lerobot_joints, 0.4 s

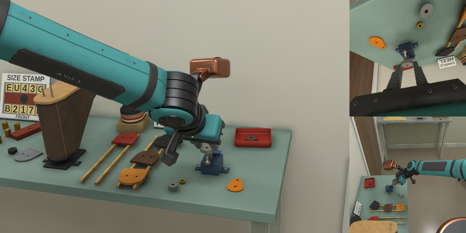R joints 66 1 121 52 34 -79, 421 -563 88, 61 -29 -74, 43 90 0, 28. Camera -441 -499 534, 92 0 -40, -3 -100 -7
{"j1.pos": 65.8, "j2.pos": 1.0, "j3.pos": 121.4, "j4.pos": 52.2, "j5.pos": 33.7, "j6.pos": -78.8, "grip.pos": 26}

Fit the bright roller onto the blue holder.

{"j1.pos": 65.8, "j2.pos": 1.4, "j3.pos": 121.8, "j4.pos": 53.0, "j5.pos": 33.3, "j6.pos": -79.8, "grip.pos": 1}
